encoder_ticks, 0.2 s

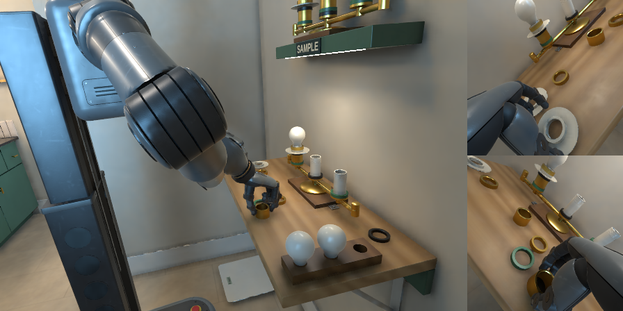R joints 19 66 -82 124 -14 -54 92, 375 -152 26, 0 0 -100, 99 16 0, 35, tips 17 20 123, 26 71 125, 6 71 125, -13 40 61. L joints 11 76 -66 119 0 -30 70, 421 230 35, 0 -1 -100, -93 37 0, 47, tips 17 -3 123, 27 -90 125, 6 -44 75, -13 -40 66. Torso joints 777. Base. Camera 124 -769 421, 26 91 -33, 95 -31 -9
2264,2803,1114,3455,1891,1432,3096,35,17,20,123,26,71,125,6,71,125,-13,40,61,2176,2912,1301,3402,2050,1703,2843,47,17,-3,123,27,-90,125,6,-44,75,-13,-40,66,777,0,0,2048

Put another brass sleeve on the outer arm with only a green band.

2267,2810,1117,3466,1898,1429,3092,20,18,28,122,26,68,124,6,66,124,-13,40,59,2175,2912,1301,3402,2050,1704,2843,47,18,-3,123,27,-90,125,6,-43,75,-13,-41,67,777,0,0,2048
